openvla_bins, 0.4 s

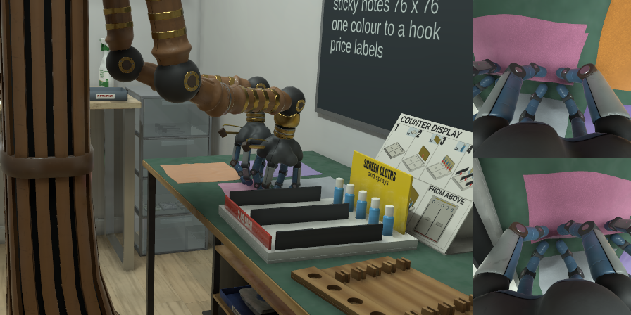R 104 104 1906, -16 92 36, 43 -26 87, 29, tips 0 -23 179, 28 0 179, 0 25 179, -26 1 178. L 52 69 2043, -4 100 4, -91 -6 40, 34, tips 0 25 179, 28 0 179, 0 -28 179, -28 -1 178. Base. Camera 548, 4 -97 -23

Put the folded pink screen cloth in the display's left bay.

129 129 125 128 128 128 16 128 133 128 124 128 128 128 123 128 132 128 128 127 127 131 128 128 128 26 128 123 128 124 128 128 128 132 128 132 128 128 128 128 128
